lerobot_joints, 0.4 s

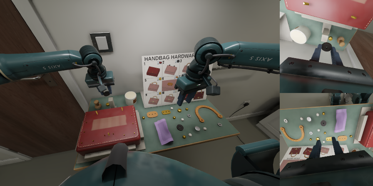R joints 116 64 -108 126 -77 88 -130, 353 -249 173, -1 0 -100, -18 98 0, 35. L joints 100 29 -99 96 -93 79 -111, 512 92 140, 22 -1 -98, -1 100 -1, 31. Torso joints 349. Base. Head -10 43. Camera 111 -15 482, 72 -13 -68, -18 -98 0
{"right_j1.pos": 116.4, "right_j2.pos": 64.2, "right_j3.pos": -108.0, "right_j4.pos": 126.4, "right_j5.pos": -77.1, "right_j6.pos": 88.4, "right_j7.pos": -130.4, "right_grip.pos": 32, "left_j1.pos": 99.7, "left_j2.pos": 28.5, "left_j3.pos": -99.2, "left_j4.pos": 96.0, "left_j5.pos": -93.5, "left_j6.pos": 79.2, "left_j7.pos": -111.5, "left_grip.pos": 28, "t1.pos": 349.1, "forward.pos": 0.0, "left.pos": 0.0, "turn_left.pos": 0.0, "pan.pos": -10.1, "tilt.pos": 43.0}

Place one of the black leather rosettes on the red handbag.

{"right_j1.pos": 116.5, "right_j2.pos": 64.1, "right_j3.pos": -107.9, "right_j4.pos": 126.4, "right_j5.pos": -77.0, "right_j6.pos": 88.6, "right_j7.pos": -130.4, "right_grip.pos": 32, "left_j1.pos": 105.4, "left_j2.pos": 40.3, "left_j3.pos": -98.9, "left_j4.pos": 116.1, "left_j5.pos": -90.8, "left_j6.pos": 82.9, "left_j7.pos": -103.8, "left_grip.pos": 0, "t1.pos": 348.3, "forward.pos": -0.1, "left.pos": -0.1, "turn_left.pos": 0.0, "pan.pos": -10.1, "tilt.pos": 43.0}
